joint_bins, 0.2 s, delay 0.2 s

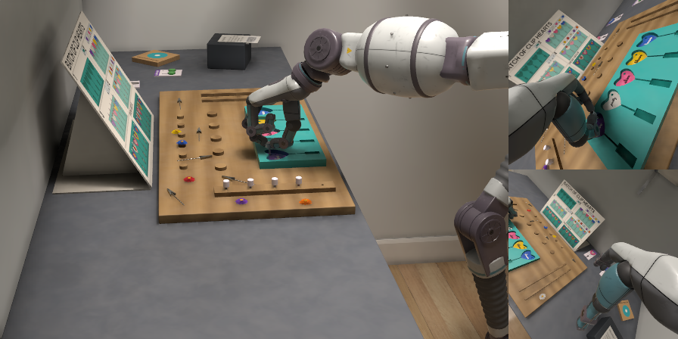R joints 26 143 -35 123 -22 7 153, 538 -547 283, 0 0 -100, 100 0 0, 119, tips 21 -14 152, 30 130 154, 6 130 155. L joints 100 33 -90 99 52 -46 22, 760 -48 45, 15 3 -99, -61 79 -7, 0, tips 24 -43 133, 27 -71 135, 9 -55 79. Torso joints 442. Camera 1542 1374 696, -43 -81 -40, -88 47 0

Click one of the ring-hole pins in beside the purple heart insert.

128 128 128 128 128 128 128 255 128 128 128 128 128 128 128 128 128 127 127 128 127 128 129 128 0 128 128 128 128 128 128 128 128 128 128
